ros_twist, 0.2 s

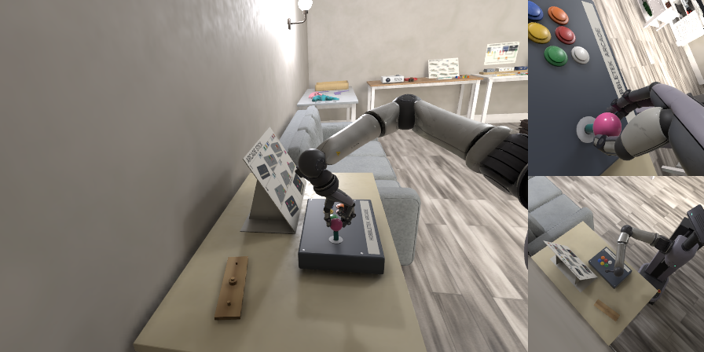R 378 -335 113, 15 4 -99, -96 -22 -15, 27, tips 13 19 104, 20 58 105, 6 59 105, -8 36 46. Base. Camera 542 379 553, 3 -93 -37, -100 0 -9

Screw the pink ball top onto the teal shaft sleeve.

twist: {linear: {x: 0.000, y: 0.003, z: 0.000}, angular: {x: 0.02, y: 0.01, z: -2.16}}
gripper: {position: 0.012}
thumb: {thumb_x: 0.000, thumb_y: 0.000, thumb_z: 0.000}
index: {index_x: 0.000, index_y: 0.000, index_z: 0.000}
middle: {middle_x: 0.000, middle_y: 0.000, middle_z: 0.000}
ring: {ring_x: 0.000, ring_y: 0.000, ring_z: 0.000}
cmd_vel: {linear: {x: 0.000, y: 0.000}, angular: {z: 0.00}}
